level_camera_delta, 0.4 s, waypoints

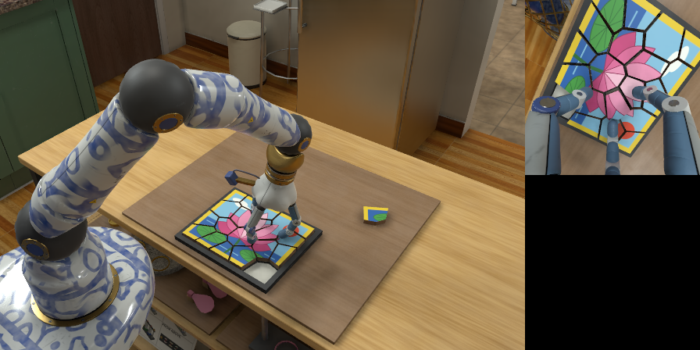R -10 777 793, -22 98 3, 60 11 80, 65, tips 0 -40 146, 36 20 147, -35 21 147. Base. Camera 828, -1 62 78, 100 2 0

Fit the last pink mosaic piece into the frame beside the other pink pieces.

R496500501499500498499t500500500i500500500m500500500 B500501500
